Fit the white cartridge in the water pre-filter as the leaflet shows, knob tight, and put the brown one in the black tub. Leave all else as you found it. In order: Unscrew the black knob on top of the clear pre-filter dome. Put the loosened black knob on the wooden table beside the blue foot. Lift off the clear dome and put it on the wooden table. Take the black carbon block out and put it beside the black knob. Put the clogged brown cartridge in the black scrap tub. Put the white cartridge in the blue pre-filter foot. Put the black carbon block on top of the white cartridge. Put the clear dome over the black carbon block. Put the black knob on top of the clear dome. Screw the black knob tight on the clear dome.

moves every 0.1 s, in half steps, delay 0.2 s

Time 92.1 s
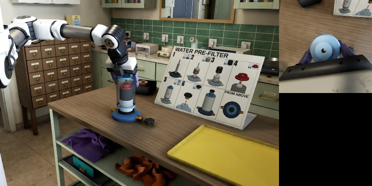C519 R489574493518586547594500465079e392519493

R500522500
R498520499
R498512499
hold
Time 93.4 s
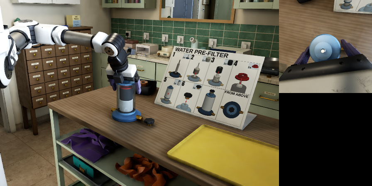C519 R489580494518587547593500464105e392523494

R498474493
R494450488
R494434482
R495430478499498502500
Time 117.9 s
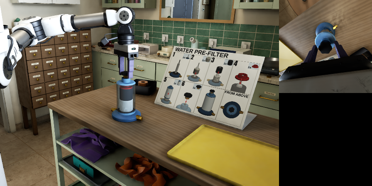C519 R488564491500600500436500577056e398520494

R500500500500392500500e496470492
R500500500500392500500
R500498500500392500500
R500500500500392500500
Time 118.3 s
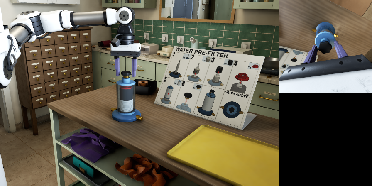C519 R488564491500600500400500507056e397514492

R500500500500392500500
R500500500500392500500e499486494
R500498500500392500500e501496498
R500498500500392500500
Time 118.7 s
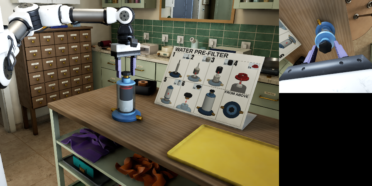C519 R488564491500600500426500433056e397508490

R500500500500392500500e502502501
R500500500500392500500e500508503
R500500500500392500500e500500500
R500500500502390501500e499504502
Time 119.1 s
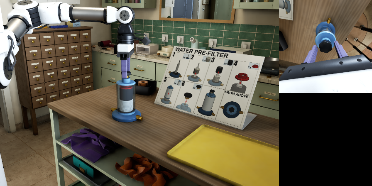C519 R488564491500600500497500400056e397507490

R500500500500390500500
R500500500500392500500e500502500
R500498500500392500500e500508503
R500500500500392500500
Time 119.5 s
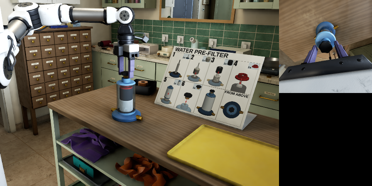C519 R488564491500600500570500429056e397507490

R500500500502392501500e500500500
R500500500502392501500e502502501
R500500500500392500500e501496498
R500500500500392500500e500502500
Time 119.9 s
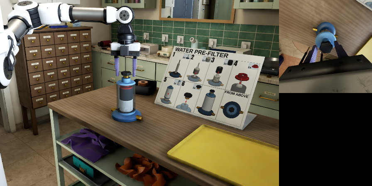C519 R488564491500600500600500501056e397507490

R500500500500398500460
R500500500500436500460
R500500500500476500460
R500500500e500506503
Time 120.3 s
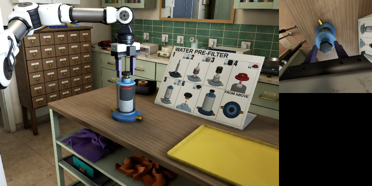C519 R488564491500600500570500572056e397507490

hold
R500500500500500500460
R500500500500500500490
R500500500500500500490
